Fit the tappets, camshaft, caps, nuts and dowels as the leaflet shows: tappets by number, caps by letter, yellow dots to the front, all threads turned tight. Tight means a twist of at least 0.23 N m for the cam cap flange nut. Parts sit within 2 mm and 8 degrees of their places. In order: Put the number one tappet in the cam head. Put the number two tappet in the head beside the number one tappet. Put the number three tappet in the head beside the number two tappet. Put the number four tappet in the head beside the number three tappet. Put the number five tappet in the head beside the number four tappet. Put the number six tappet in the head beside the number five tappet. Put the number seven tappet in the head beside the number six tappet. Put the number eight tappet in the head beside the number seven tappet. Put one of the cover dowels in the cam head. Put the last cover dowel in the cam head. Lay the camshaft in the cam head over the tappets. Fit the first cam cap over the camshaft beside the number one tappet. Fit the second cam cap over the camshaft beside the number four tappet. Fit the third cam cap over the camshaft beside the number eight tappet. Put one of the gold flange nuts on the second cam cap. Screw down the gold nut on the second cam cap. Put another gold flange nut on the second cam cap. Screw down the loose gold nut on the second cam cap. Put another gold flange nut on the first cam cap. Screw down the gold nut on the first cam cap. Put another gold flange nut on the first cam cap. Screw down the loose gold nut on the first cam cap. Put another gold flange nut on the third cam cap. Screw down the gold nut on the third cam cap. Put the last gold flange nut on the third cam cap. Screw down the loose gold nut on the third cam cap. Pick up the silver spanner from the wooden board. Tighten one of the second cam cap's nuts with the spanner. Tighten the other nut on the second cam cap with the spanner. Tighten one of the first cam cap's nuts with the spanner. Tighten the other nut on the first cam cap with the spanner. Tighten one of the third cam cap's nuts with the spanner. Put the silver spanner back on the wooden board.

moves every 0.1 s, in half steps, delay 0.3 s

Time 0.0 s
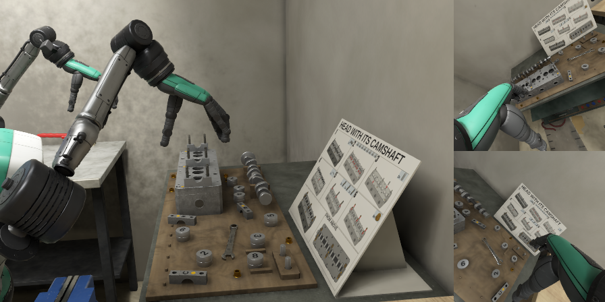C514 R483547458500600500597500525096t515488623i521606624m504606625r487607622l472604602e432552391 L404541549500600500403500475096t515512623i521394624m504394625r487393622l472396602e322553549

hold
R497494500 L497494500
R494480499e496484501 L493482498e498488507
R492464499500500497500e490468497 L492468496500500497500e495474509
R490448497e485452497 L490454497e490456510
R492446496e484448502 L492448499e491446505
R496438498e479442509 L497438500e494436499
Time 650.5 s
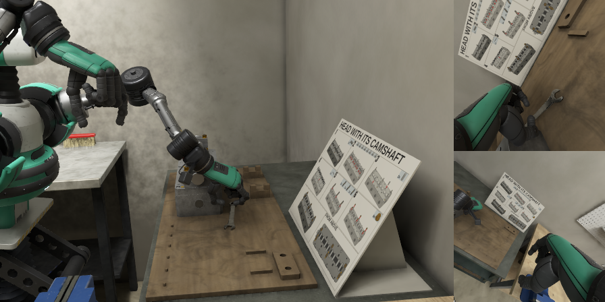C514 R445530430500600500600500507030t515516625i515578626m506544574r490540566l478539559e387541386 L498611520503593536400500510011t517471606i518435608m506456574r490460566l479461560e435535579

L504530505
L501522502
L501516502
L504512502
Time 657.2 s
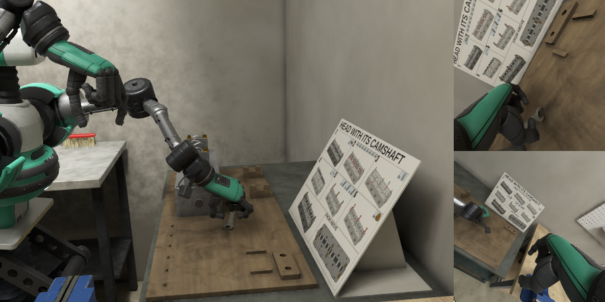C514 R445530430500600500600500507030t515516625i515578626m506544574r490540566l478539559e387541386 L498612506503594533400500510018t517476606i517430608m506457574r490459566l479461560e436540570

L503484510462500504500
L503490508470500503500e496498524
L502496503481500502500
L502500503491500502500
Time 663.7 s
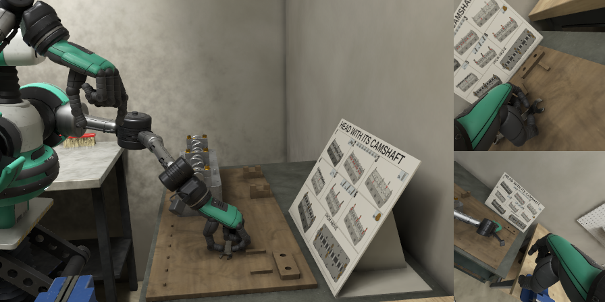C514 R445530430500600500600500507030t515516625i515578626m506544574r490540566l478539559e387541386 L496620473502599512401500511012t518473606i517435608m506456566r490459559l478460554e434561551

Lm500500503r500500502l500500502
Lr500500502
L502502503l500500501
Lr500499501l500500501
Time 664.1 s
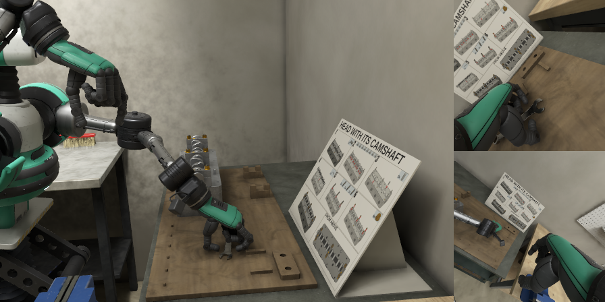C514 R445530430500600500600500507030t515516625i515578626m506544574r490540566l478539559e387541386 L496620473502599512401500511022t517479606i517427608m506456573r490461563l479462557e434561551

L501494504r500499501l500500501
L500482503r500499501
L501462504l500499501
L501444502
L502430503
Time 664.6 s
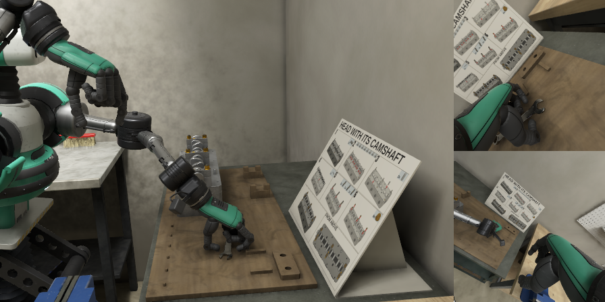C514 R445530430500600500600500507030t515516625i515578626m506544574r490540566l478539559e387541386 L496618473502599512401500511022t517479606i517427608m506456574r490460565l478462559e434560551

L501418502
L496414505
L488412507498498501500e498450484
L476416508496496501500e498440491
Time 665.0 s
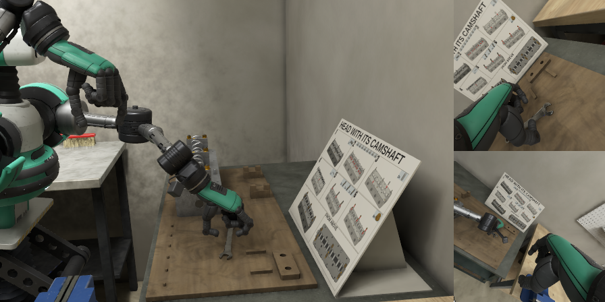C514 R445530430500600500600500507030t515516625i515578626m506544574r490540566l478539559e387541386 L496604473502599512401501511023t517479606i517427608m506456574r490460566l478461560e435555552

L462422509494496502500e497438500
L450428511491494502500e495436506
L440432514490492503500e493438508
L440438514490492503500e489436509
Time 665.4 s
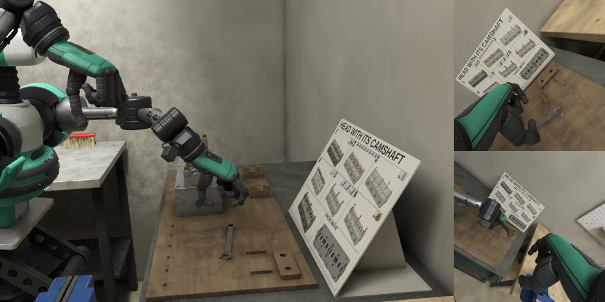C514 R445530430500600500600500507030t515516625i515578626m506544574r490540566l478539559e387541386 L492588474502600510400501509023t517479606i517427608m506456574r490460566l478461560e436544556

L444446513491494502500e487438500
L457458510493494501500e488454491
L472474509494496502500e491466482
L485486507e492472476
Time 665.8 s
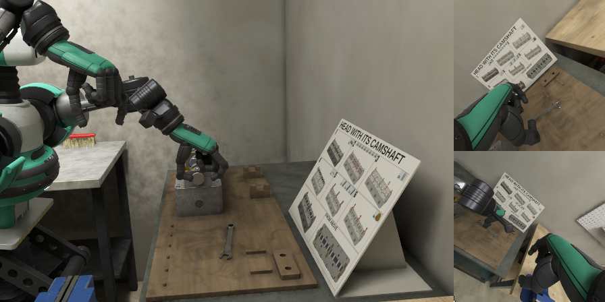C514 R445530430500600500600500507030t515516625i515578626m506544574r490540566l478539559e387541386 L480574476501600503400501504023t517479606i517427608m506456574r490460566l478461560e435533564

Le491474469
hold
hold
hold
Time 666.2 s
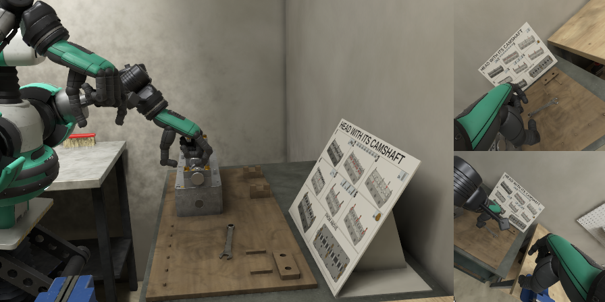C514 R445530430500600500600500507030t515516625i515578626m506544574r490540566l478539559e387541386 L475568477500600500400500502023t517479606i517427608m506456574r490460566l478461560e434528566

hold
hold
hold
hold
L501502504
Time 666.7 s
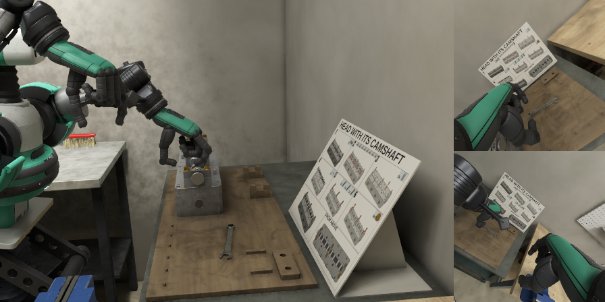C514 R445530430500600500600500507030t515516625i515578626m506544574r490540566l478539559e387541386 L475568477500600500400500502023t517479606i517427608m506456574r490460566l478461560e434527566

hold
hold
hold
hold
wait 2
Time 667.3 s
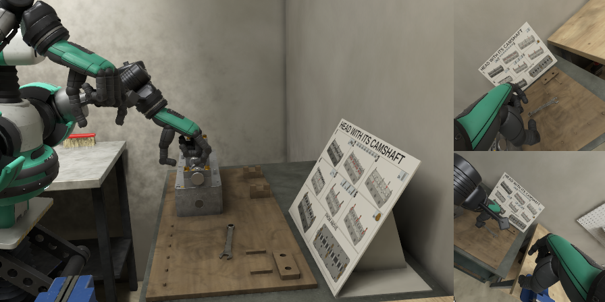C514 R445530430500600500600500507030t515516625i515578626m506544574r490540566l478539559e387541386 L474568477500600500400500502023t517479606i517427608m506456574r490460566l478461560e434527566

hold
hold
hold
hold
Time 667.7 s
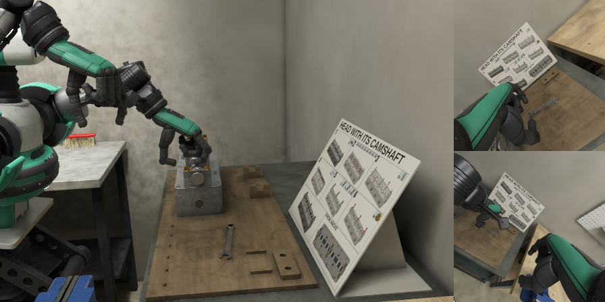C514 R445530430500600500600500507030t515516625i515578626m506544574r490540566l478539559e387541386 L474568477500600500400500502023t517479606i517427608m506456574r490460566l478461560e434527566

hold
hold
hold
hold
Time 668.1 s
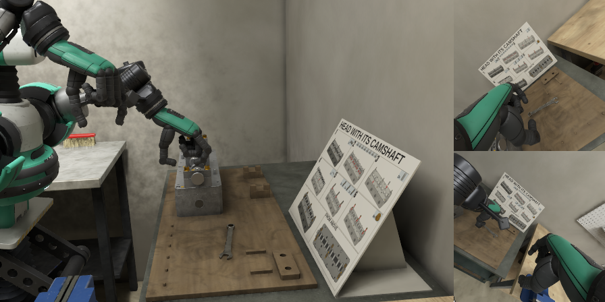C514 R445530430500600500600500507030t515516625i515578626m506544574r490540566l478539559e387541386 L474568477500600500400500502023t517479606i517427608m506456574r490460566l478461560e434527566

done
